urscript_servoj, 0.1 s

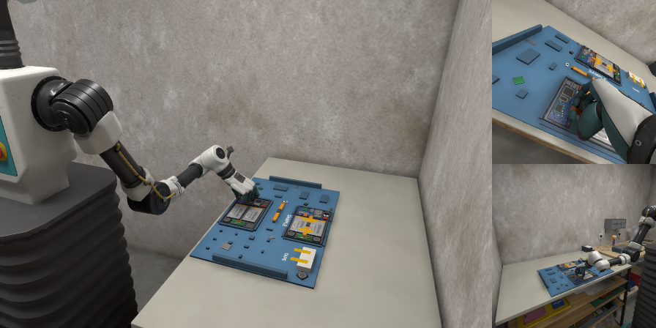R joints 21 5 71 -32 -81 94, 514 -379 22, 21 0 -98, 1 -100 0, 3, tips 18 33 107, 19 58 108, 6 45 63, -10 43 56, -22 42 51. Torso joints 458. Base. Camera -552 -793 682, 85 33 -40, 37 -93 0
servoj([0.3680, 0.0925, 1.2350, -0.5639, -1.4071, 1.6449])
rq_move(247)
set_thumb([0.018, 0.033, 0.107])
set_index([0.019, 0.058, 0.108])
set_middle([0.006, 0.045, 0.063])
set_ring([-0.010, 0.043, 0.056])
set_little([-0.022, 0.042, 0.051])
set_torso([0.458])
set_base([0.000, 0.000, 0.0000])

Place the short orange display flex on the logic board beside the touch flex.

servoj([0.3629, 0.0940, 1.2261, -0.5637, -1.3953, 1.6522])
rq_move(255)
set_thumb([0.019, 0.042, 0.103])
set_index([0.020, 0.050, 0.104])
set_little([-0.021, 0.042, 0.051])
